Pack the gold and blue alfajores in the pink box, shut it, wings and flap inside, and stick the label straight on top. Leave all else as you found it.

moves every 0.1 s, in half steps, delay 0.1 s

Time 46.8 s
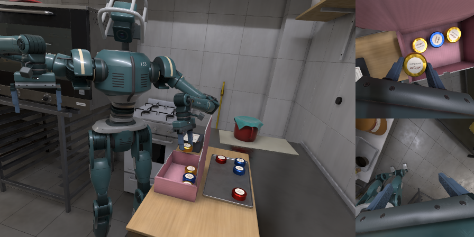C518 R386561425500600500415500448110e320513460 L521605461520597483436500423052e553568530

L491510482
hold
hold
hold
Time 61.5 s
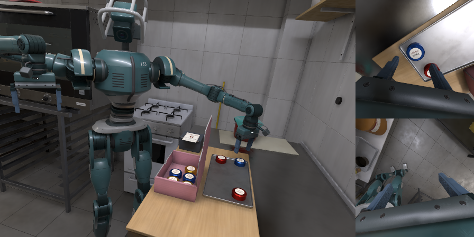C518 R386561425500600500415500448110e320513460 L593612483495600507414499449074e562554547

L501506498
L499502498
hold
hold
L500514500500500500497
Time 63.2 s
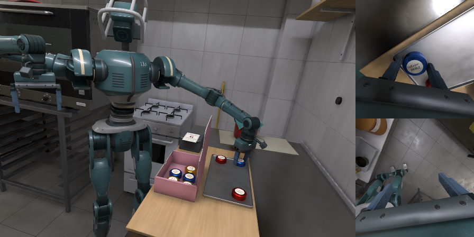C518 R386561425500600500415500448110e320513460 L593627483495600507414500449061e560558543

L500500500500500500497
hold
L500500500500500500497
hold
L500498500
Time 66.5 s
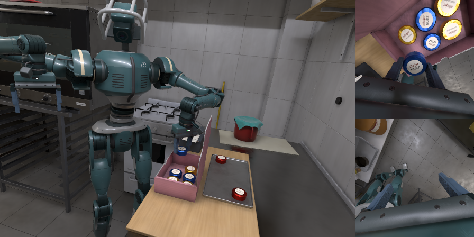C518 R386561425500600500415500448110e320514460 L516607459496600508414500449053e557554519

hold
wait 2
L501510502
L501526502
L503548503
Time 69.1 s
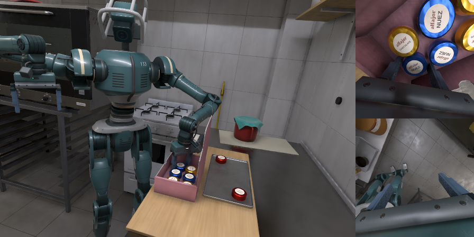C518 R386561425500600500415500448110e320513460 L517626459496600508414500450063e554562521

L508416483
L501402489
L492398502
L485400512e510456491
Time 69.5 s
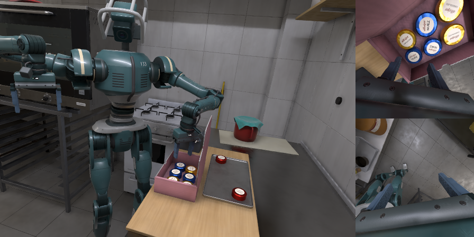C518 R386561425500600500415500448110e320513460 L517608457496600507414500449063e556555519

L480408518
L482430517
L489456511
L495480505
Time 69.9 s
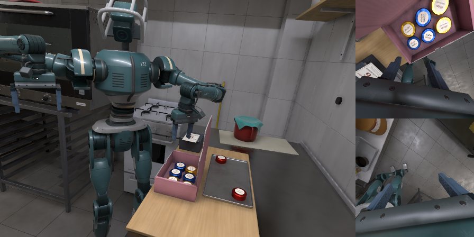C518 R386561425500600500415500448110e320513460 L514590460496600507414500449063e558547518

hold
L500500500
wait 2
B500497504
B499493512
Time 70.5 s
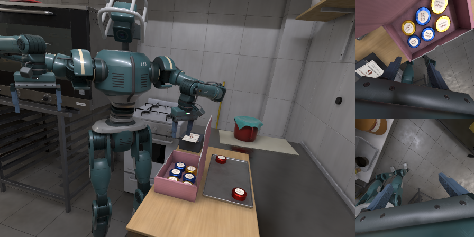C518 R386561425500600500415500448110e320513460 L514589460496600508414500449063e558546518

B498488522
B498484530
B498479537
B498475544
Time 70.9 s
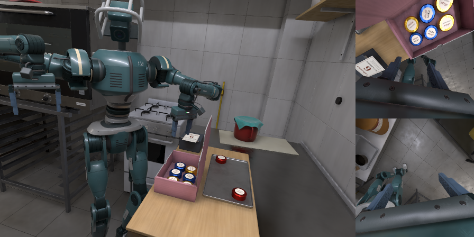C518 R388561419500600500419500442110e320513451 L513589464495600507418500443063e554546523

B498471550
B498469555
B498466560
B498465563
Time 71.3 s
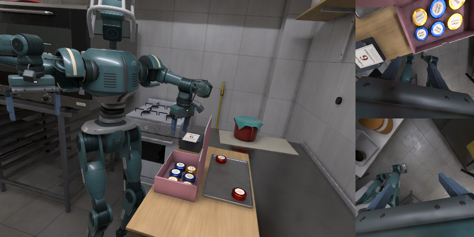C518 R395561407500600500429500430110e322513430 L511589471494600506428500431063e543546535

B497464565
B497463567
B498463567
B498463565
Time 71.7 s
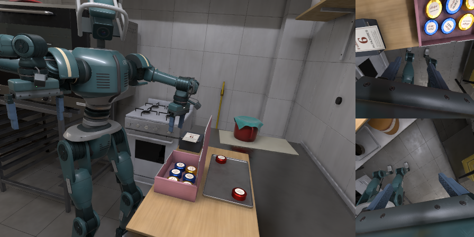C518 R405561394500600500444500417110e329513402 L507589480493600505443500418063e525546549

B498465562
B498467558
L500500500 B498470554
B498473548
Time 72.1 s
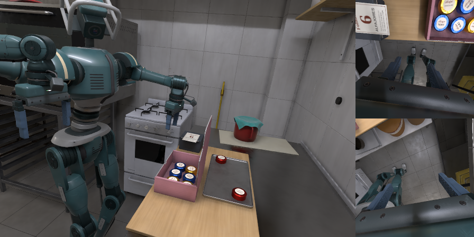C518 R418561384500600500461500408110e342513377 L501589487492600504459500409063e506546559

B498477542
B498482534
B498486526
B499490517
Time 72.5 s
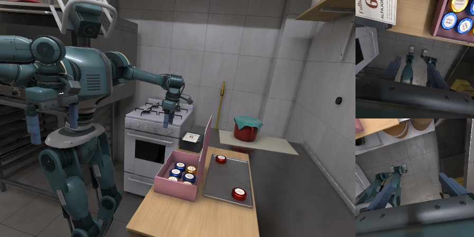C518 R427561379500600500472500404110e353513362 L497589491492600503470500405063e493546563

B499495509
hold
hold
hold
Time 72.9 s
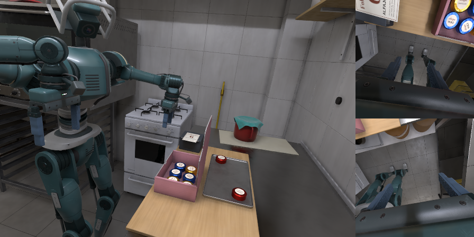C518 R428561378500600500474500403110e356513358 L496589492492600503472500404063e489546564

hold
hold
R501500502502502499500
R509500510507504496500
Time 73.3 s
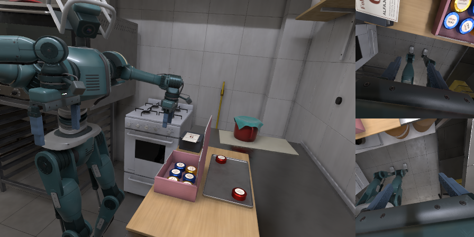C518 R428561378500600500474500403110e356513358 L497589492492600503472500404063e489546564

R520502522516512492500
R535502538528520488500e508518492
R549496551542528485500e511528489
R562484564554538484500e513530488
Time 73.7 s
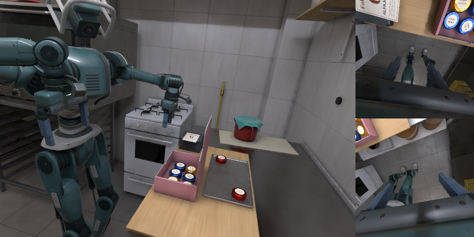C518 R434561384508598516464518408110e357515357 L496589492492600503472500404063e489546564

R575470573564546485500e517530487
R586452576576552488500e523534486
R597430571587558494500e531534486
R607410559596562504500e535532484
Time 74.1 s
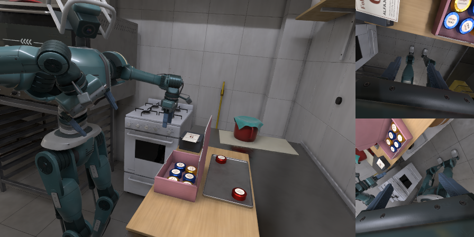C518 R451553400530577556441561448110e361522354 L497589492492600503472500404063e489546564

R612396541605562514500e543528482
R619386518611562522500
R624384492614560532500
R626392469618556541500e557514489 Le502500499
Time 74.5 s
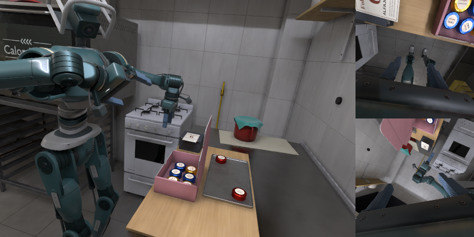C518 R476530407556527578426559532110e371529351 L496589492492600503472500404063e489546564

R626410446619552545500e557504489
R628426427619550551500e559494495 Le500500500
R619456419613546551500e557488497 Le500502500
R608478416604544549500e552484501
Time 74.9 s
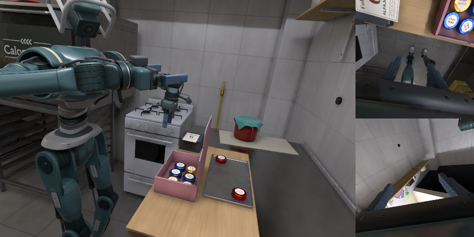C518 R502512394580490559441480578110e384530349 L496589492492600503472500404063e489546564

R597500414597540547500e550480501 Le500500500
R582512418588538543500
R565524427576538538500
R551526435566536532500e533476506
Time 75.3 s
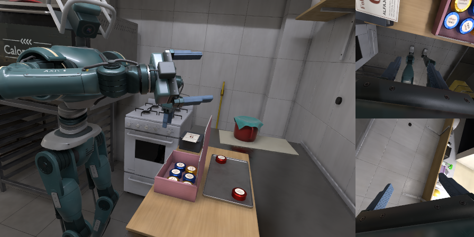C518 R522512377597491524479417552110e395526350 L497589492492600503472500404063e489546564

R537528443555530527500e524470506
R525520454542526520500e518474506
R516520467531520517500e516486504
R509512479519514509500e507492502
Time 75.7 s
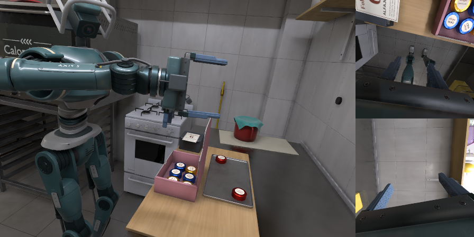C518 R530518366600504503503402518110e401520351 L496589492492600503472500404063e489546564

R504506491507506504500e502494501
R499502498502502501500e504500501
R500498500
hold
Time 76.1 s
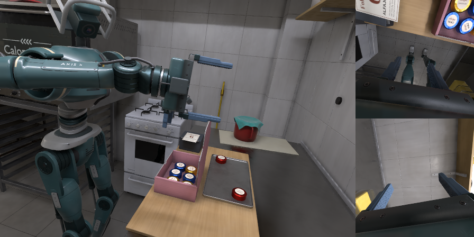C518 R530519364600507498508401511110e402519351 L496589492492600503472500404063e489546564

hold
hold
R503500497504504501500
R510500491511510503500
R517504485519516508500e522500505
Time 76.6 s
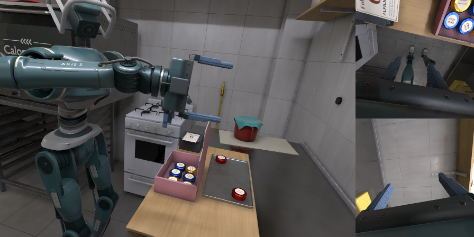C518 R531519364600508497508401510110e403519351 L496589492492600503472500404063e489546564

R520510482526522512500e531504506
R520518480533526516500e535510507
R519530485541530520500e542514510
R514544492548532525500e551520513
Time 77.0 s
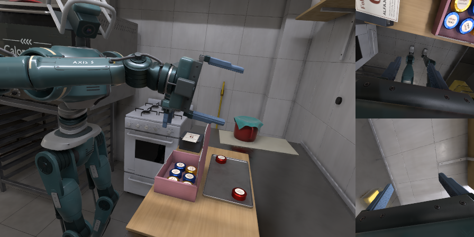C518 R535521360597518485516402489110e409520353 L497589492492600503472500404063e489546564

R509558504551532530500e554522517
R499572519555532537500e553522519
R486580535557528543500e553530521
R475586548558524547500e549534522
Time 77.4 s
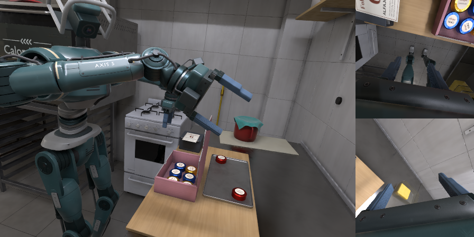C518 R537534361585547476530420448110e420525356 L497589492492600503472500404063e489547564

R466586559554520548500e545534521
R458576567550516549500e539536523 Le499504498
R452564569546510548500e533536522
R452550562538506544500e528532521
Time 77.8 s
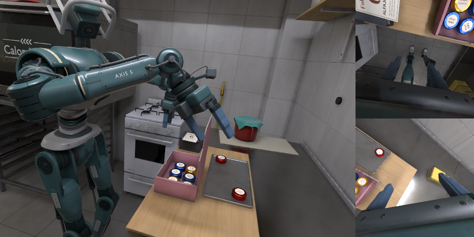C518 R530551374559581492541461418110e429533361 L497589492492600503472500404063e489547564

R456538553530502536500e524530519
R466526542524500527500e516524514
R476516527515500519500
R487508514509500510500
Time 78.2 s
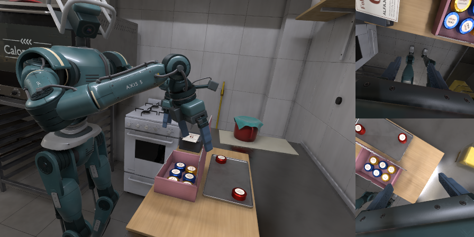C518 R520560385535593512546495411110e434539365 L497589492492600503472500404063e489547564

hold
hold
hold
R509504502 L520496497497506495500
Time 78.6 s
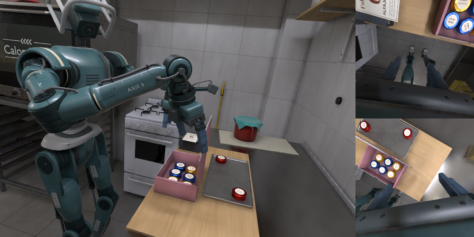C518 R519561387530594516546500411110e435540365 L496589492492600503472500404063e489547564

R516512504498500501460 L539492492491514488500
R527522509498498501460 L557488487487520483500
R535526514498498501460 L567486487487524481500e500486508
R530524513500500500460 L571484485484526479500e500484508
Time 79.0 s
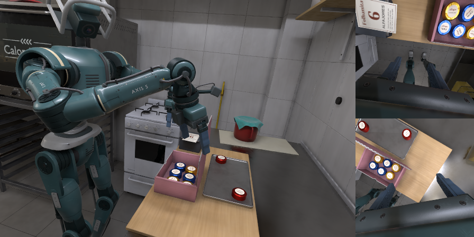C518 R522563388530594516546500411096e437540367 L504587490499600497464497407063e489546564

R520514507499500498465 L571484485484524477497
R509506504 L568484484484524477500
R502502501500500500500 L568484484484526477497
L570484484484526477500
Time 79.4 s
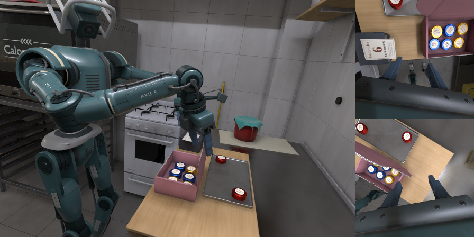C518 R527567390530594515547499412060e440541370 L519584487513598485446494416060e489544566

L570482484484524479497
L568482484484524479500
L566482485484526477497
L568482484484526477500
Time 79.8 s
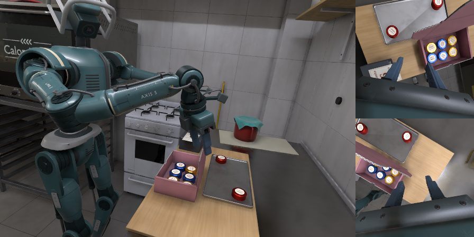C518 R527567390530594515547500412052e441541370 L534580484523592470430494429055e488544566

L566482485484524479500
L554484486487520483500
L541488489490514486500
L521494494494508491500
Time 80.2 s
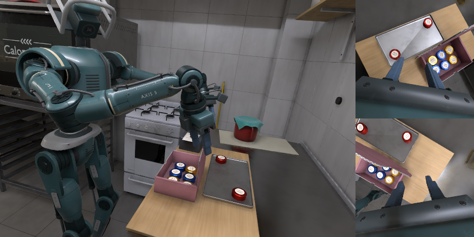C518 R527567390530594515547500412052e441541370 L548577480530584455418498443052e489546565

hold
hold
hold
R502510508 L498512492e501496498
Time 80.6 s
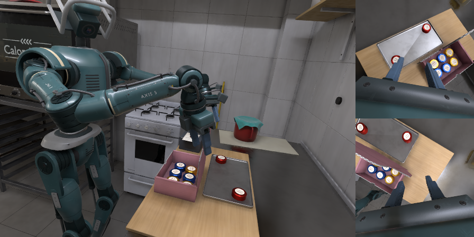C518 R527567390530594515547500412052e441541370 L551576480531582451416500446052e489546565

R504524515 L494524485
R507542527 L491538475
R509552533 L488552470501500502500
R509552535 L489552468
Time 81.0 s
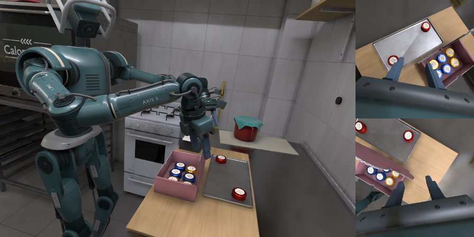C518 R528574394530594515546500411052e441543371 L549582476531582452416500446052e489547563

R508546529 L490546472501500502497
R504536524 L492536477500500500497
R503528518500500500495 L494528485
R501514512 L496514491500500500495
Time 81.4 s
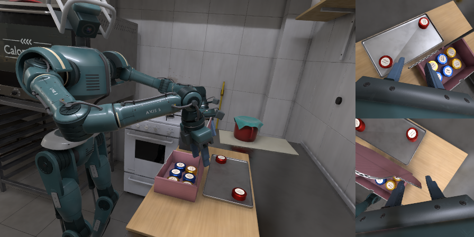C518 R529583400530594515546500411052e442548374 L547591470530582452416499446049e489552559

R499504504500502500500 L497506497500498500500
R492500502500512500495 L492500502500488500495
R486500504500522500500 L486500504500476500500
R481500507500530500495 L480500503500468500495
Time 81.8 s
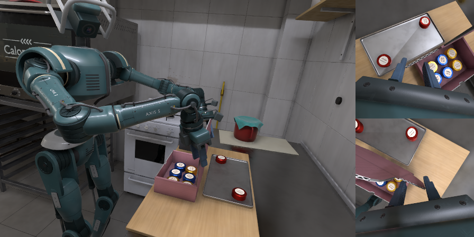C518 R528584401531594513541500409042e442549374 L546593469533582454419499441039e489553559

R480500509499536498500 L478500502501466502500
R481500515499536498495 L476500496501466502495
R486500518500536500500 L473500491500464500500
R492498523502536499495 L471498485500464500495
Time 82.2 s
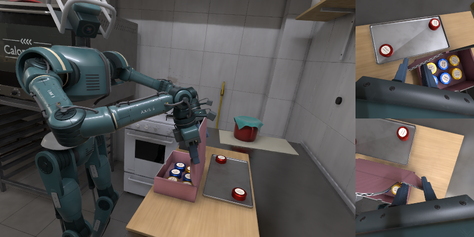C518 R524584404534594504516499401032e439551372 L542593470544583465438500422030e488554559

R493500529502538499500 L472498480500464500500e508504467
R497500528502538499495 L475496478498464501495e509502463
R501500527500536500500 L477496477498464501500
R502500524500536500495e520496520 L482498480500464500495
